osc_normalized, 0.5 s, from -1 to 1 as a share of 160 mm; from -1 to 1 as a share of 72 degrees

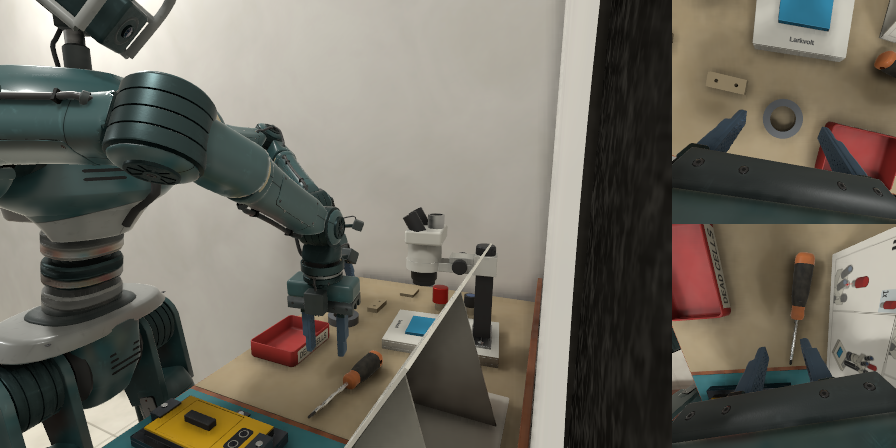R 407 86 94, -1 8 -100, 100 0 -1, 45. L 335 385 89, 31 -4 -95, -15 -99 0, 100. Base. Camera 635 -503 418, -33 93 -18, 94 33 -2

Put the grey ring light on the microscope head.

[0.000, 0.000, 0.000, 0.000, 0.000, 0.000, 0.18, -0.020, 0.005, -0.135, 0.003, 0.032, -0.004, -0.82, 0.000, 0.000, 0.000]
